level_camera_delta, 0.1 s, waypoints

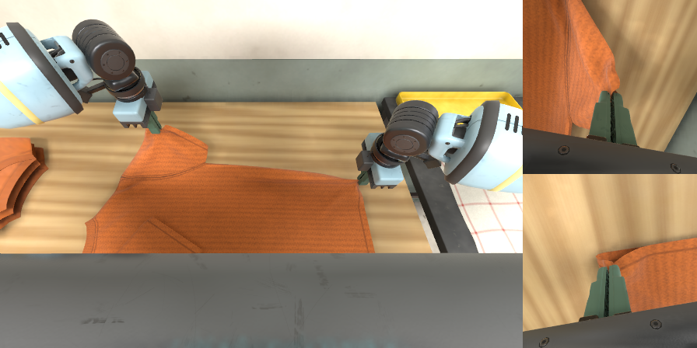R 251 510 313, 0 99 12, 1 12 -99, 2. L -255 429 410, -1 99 14, 0 -14 99, 2. Base. Head 0 57. Camera 571, 0 84 54, 100 0 0

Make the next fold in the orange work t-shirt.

R500489484502500500498 L501469450505500500498 B500500500 E502500
